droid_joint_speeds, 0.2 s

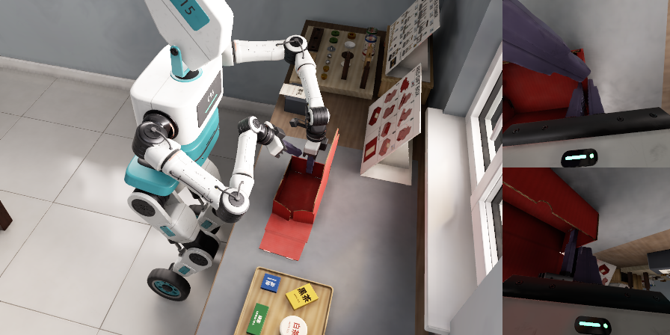R joints 68 16 -85 121 -152 80 67, 437 100 109, 59 43 -68, -59 81 0, 0. L joints 94 24 -106 88 -86 76 -119, 492 103 39, 0 0 -100, 3 100 0, 8. Torso joints 291. Base. Camera 629 -1070 1298, -20 65 -74, 95 32 2

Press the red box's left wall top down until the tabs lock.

[-0.09, 0.02, -0.08, -0.04, -0.13, -0.08, 0.01, 1.00, 0.00, 0.00, 0.00, 0.00, 0.00, 0.00, 0.00, 1.00, 0.000, 0.000, 0.000, 0.00]
